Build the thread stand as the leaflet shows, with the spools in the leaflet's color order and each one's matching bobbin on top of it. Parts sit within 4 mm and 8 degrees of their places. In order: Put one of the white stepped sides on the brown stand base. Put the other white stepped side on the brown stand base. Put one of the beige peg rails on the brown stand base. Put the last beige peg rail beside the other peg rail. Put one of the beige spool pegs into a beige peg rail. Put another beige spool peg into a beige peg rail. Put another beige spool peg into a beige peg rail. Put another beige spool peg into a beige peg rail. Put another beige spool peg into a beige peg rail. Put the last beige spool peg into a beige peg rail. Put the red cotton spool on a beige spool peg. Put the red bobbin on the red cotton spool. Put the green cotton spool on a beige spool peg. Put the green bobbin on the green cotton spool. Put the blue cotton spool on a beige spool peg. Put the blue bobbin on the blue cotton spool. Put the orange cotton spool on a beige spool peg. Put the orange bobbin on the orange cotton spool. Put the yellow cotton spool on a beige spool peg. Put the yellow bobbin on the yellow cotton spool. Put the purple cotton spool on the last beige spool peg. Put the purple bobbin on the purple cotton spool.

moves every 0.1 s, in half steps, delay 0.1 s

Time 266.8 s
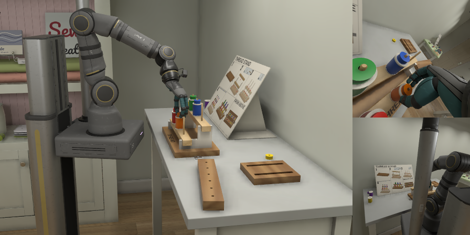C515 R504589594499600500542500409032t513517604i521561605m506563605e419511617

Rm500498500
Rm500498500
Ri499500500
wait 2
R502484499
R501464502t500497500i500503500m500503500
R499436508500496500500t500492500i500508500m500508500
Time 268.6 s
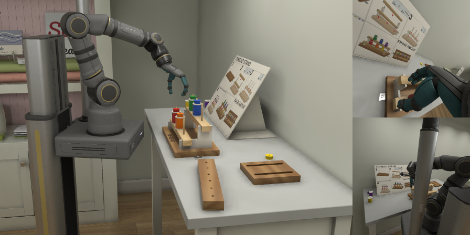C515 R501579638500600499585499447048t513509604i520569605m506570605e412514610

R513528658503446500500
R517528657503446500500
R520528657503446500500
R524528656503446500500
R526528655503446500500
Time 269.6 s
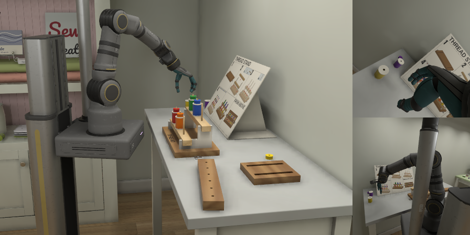C515 R510589704500600499598500520048t513509604i520569605m506570605e442511635

R528550600503466500500
R520552562503478500500
R512544535
R505530512502494499500
R503514503502498499500
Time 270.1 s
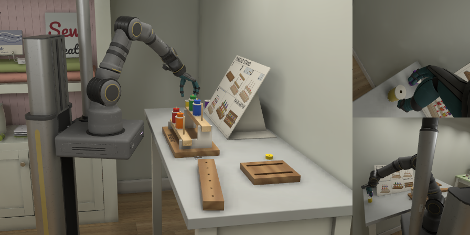C515 R514598721500600500592501538048t513509604i520569605m506570605e454518648

hold
hold
hold
R500514497t500502500i500499500m500498500
R500528497t500506500i500498500
R502542499t500503500
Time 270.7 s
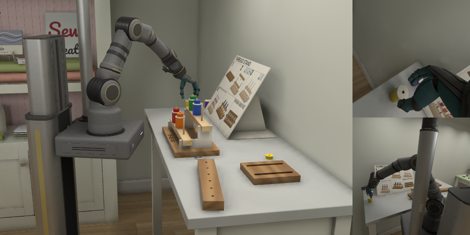C515 R514601721500600500592500539046t513510604i520569605m506569605e454519649

R503544497t500502500
R502538499t500506500i500497500m500497500
R500528497t500501500i500499500m500499500
R500516497t500505500i500497500m500497500
Rt499498500i500499500m500499500
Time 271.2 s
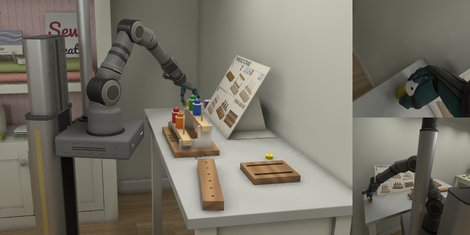C515 R515609721500600500592500539038t513515605i520566605m505566605e456521652

hold
Rt500502500i500498500m500498500
Rt500505500i500495500m500495500
hold
Rt500505500i500495500m500495500
Rt500499500i501500500m500495500
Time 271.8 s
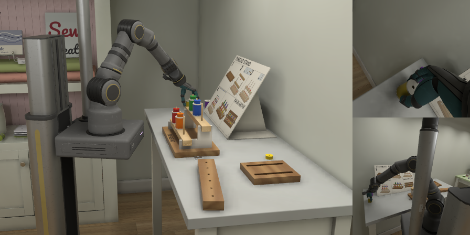C515 R515609721500600500592500539031t513518605i520561605m505561605e456521652

Rt500502500i500499500m500499500
Rt500507498i500498499m500499499
hold
Rt500506499i500497500m500498500
Rm500497500
Rm500496499
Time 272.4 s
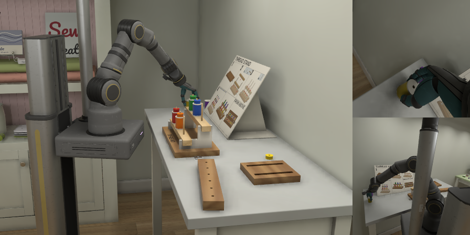C515 R515609721500600500592500539029t513520604i520561605m505561605e456521652

Rt501505499
Rt501506499
Ri499497499
hold
R500490497
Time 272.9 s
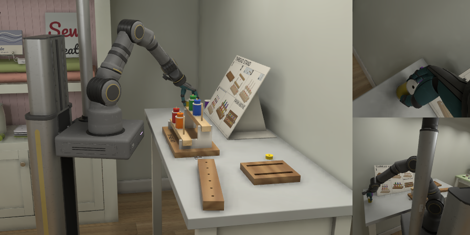C515 R515609721500600500592500539028t513519605i520560606m505560605e456521652

R500470494
R496444477500504500500t500507499
R491420450500512500500
R483414414500520500500
R477424382500528500500i500496499
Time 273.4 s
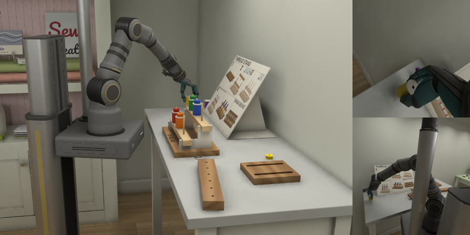C515 R514604719500600500593500538028t513519605i520560605m505560605e453518648

R473442359500534500500
R471458348498536501500
R473466344498538501500
R473468344500538503500
R477468342498540501500
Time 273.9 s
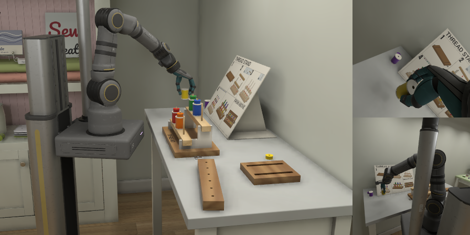C515 R509590691501600501599499515028t513519605i520560605m505560605e437510629

R477468342498540501500
R481468341498540501500e418516423
R484468342498540501500
R487468342498540501500
R491468341498540501500
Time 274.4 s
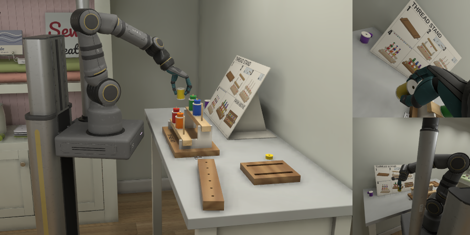C515 R504583658501600501599499487028t513519605i520560605m506560605e419511613

R494468341498540501500t501508499i499497500
R497468341498540501500e445528479
R500468341498540501500e457522490
R504466340498542501500e472514501
R510466340498542501500e486504512
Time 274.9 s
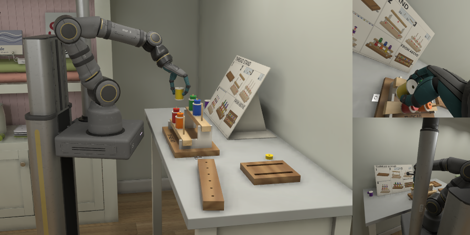C515 R503577629501600501593500462028t513520605i520560605m506560605e405518606

R513466341498542501500e503494519
R515472341497542500500e518486521
R517482342497542500500e534478524
R516504357497540500500e545476522
R514532382497532500500
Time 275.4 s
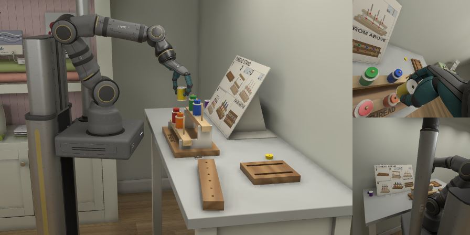C515 R505570593500600501576500435028t513520605i520560606m506560605e405517609

R510548417497522500500
R506550452
R503538479
R502522493
R502510499500502500500
